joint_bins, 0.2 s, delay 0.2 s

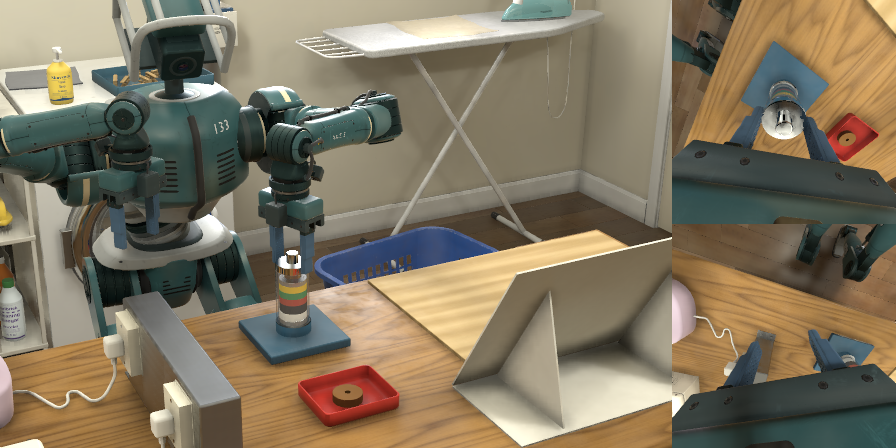R joints 121 47 -94 107 -65 102 -149, 401 -199 206, 0 -1 -100, -50 87 -1, 66. L joints 108 15 -93 76 106 -96 -8, 502 39 150, 0 1 -100, 93 36 1, 57. Torso joints 256. Base. Camera 2027 -637 902, -83 41 -38, 45 89 0

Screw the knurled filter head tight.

128 128 128 128 128 128 128 154 124 127 134 128 123 123 47 109 128 128 128 128
